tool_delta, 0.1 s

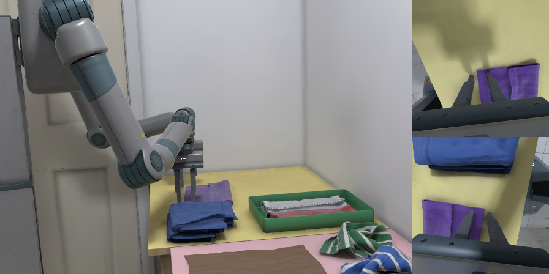R -89 485 1541, 0 100 0, -100 0 -1, 36. L -91 486 1762, 0 100 0, 100 0 1, 36. Base. Camera 1267, -1 17 99, 100 5 0

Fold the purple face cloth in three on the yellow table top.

R499500503 L500501503 B500500500
